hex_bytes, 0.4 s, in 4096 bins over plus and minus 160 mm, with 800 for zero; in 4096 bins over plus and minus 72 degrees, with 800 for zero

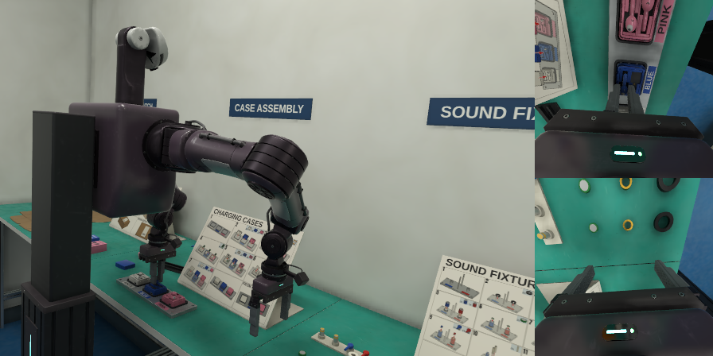R 45 467 872, 0 100 0, -64 0 -77, 110. L -327 502 1161, 0 100 0, -65 0 -76, 13. Base. Camera 550, 1 12 99, 100 -8 0

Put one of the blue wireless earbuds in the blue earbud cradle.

8008008008008008000007FD80182F7FD7FE7FFBDB800800800
